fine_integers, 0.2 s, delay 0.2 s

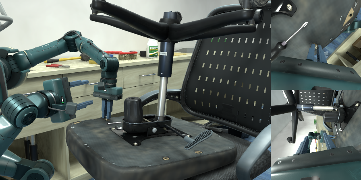R 472 -111 813, 50 87 0, 19 -11 -98, 50. L 479 171 651, -7 -6 -100, -93 38 5, 10. Camera 667 -841 988, -7 97 -22, 100 7 -1
47197,-11129,81280,-15860,2398,-5844,5013,47919,17148,65132,17033,-25267,111,1027

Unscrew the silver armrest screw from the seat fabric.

47173,-11118,81294,-15858,2398,-5843,5013,47915,17148,65317,25837,-16261,-439,2128
